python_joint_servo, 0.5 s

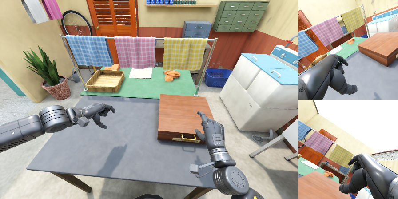R joints -13 41 -24 137 -56 -38 83, 406 -184 1050, 86 14 -49, 49 1 87, 47, tips 15 4 125, 15 89 125, 6 44 74, -10 40 66, -21 40 59. L joints 36 79 -50 129 50 -34 49, 413 235 1021, 18 -33 -93, -93 24 -27, 47, tips 15 -4 124, 15 -89 125, 6 -43 74, -10 -40 66, -21 -39 59. Torso joints 375. Base. Head 5 42. Camera 73 8 1474, 74 6 -67, 9 -100 0
right.servo_j([-0.229, 0.715, -0.418, 2.386, -0.981, -0.655, 1.453])
right.gripper.move(0.047)
right.move_thumb(0.015, 0.004, 0.125)
right.move_index(0.015, 0.089, 0.125)
right.move_middle(0.006, 0.044, 0.074)
right.move_ring(-0.010, 0.040, 0.066)
right.move_little(-0.021, 0.040, 0.059)
left.servo_j([0.621, 1.387, -0.867, 2.243, 0.876, -0.588, 0.862])
left.gripper.move(0.047)
left.move_thumb(0.015, -0.004, 0.124)
left.move_index(0.015, -0.089, 0.125)
left.move_middle(0.006, -0.043, 0.074)
left.move_ring(-0.010, -0.040, 0.066)
left.move_little(-0.021, -0.039, 0.059)
torso.move(0.375)
base.move(0.000, 0.000, 0.000)
head.move(0.086, 0.735)

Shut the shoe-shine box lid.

finish()
